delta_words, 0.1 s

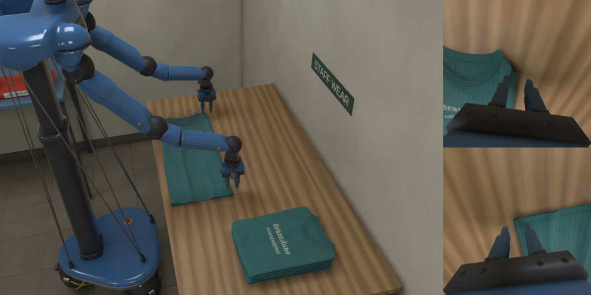R -1 1339 1448, -4 100 -1, -98 -4 -21, 33. L -128 1340 2059, -4 100 -1, 98 5 22, 33. Base. Camera 1389, -2 61 79, 100 3 0

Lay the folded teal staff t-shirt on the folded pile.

R right 1 up 16 tipright 1 L right 1 up 16 tipright 1 B500500500
